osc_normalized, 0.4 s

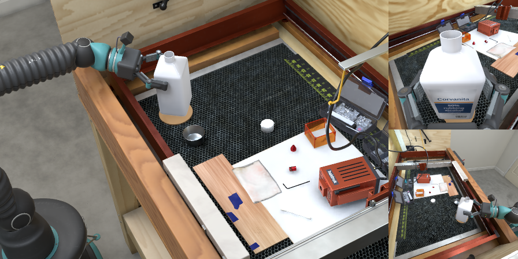R 566 -85 929, 77 -58 -25, -61 -79 -7, 83. Camera 135 -1311 1984, 26 67 -70, 89 -45 -10

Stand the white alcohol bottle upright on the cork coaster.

[-0.007, 0.034, -0.012, -0.105, 0.018, 0.066, -0.52]
